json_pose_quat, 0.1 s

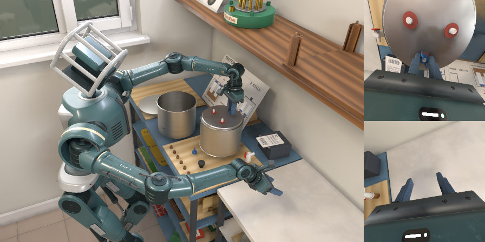R 754 -182 134, 72 25 -64, 33 -94 0, 60. L 604 221 206, -1 1 -100, -44 90 1, 22. Base. Camera 451 -1111 1108, -5 81 -59, 100 6 0
{"right": {"position": [0.754, -0.182, 0.134], "rotation": [0.071, -0.894, -0.150, -0.415], "gripper": 0.060}, "left": {"position": [0.604, 0.221, 0.206], "rotation": [0.002, 0.223, -0.975, -0.006], "gripper": 0.022}, "base": [0.000, 0.000, 0.000]}

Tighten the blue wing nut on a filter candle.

{"right": {"position": [0.755, -0.182, 0.134]}, "left": {"position": [0.604, 0.221, 0.205], "rotation": [0.001, 0.215, -0.977, -0.006], "gripper": 0.013}}
